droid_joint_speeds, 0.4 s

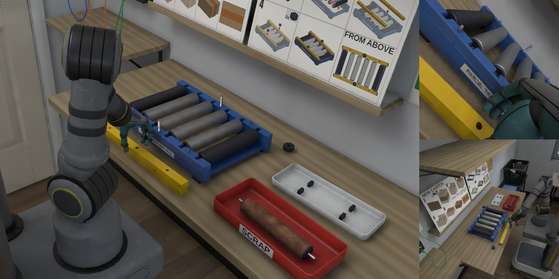R joints 64 9 116 141 -69 39 106, 322 210 45, 0 0 -100, 100 1 0, 42, tips 13 10 105, 18 64 105, 3 64 105. Torso joints 454. Base. Camera -259 -650 766, 58 59 -56, 74 -68 5

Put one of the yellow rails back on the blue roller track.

[-0.03, -0.17, -0.08, 0.02, 0.02, -0.19, 0.05, 0.64, 0.000, 0.016, 0.000, 0.000, -0.015, 0.000, 0.000, -0.015, 0.000, 0.000, 0.000, 0.000, 0.000]
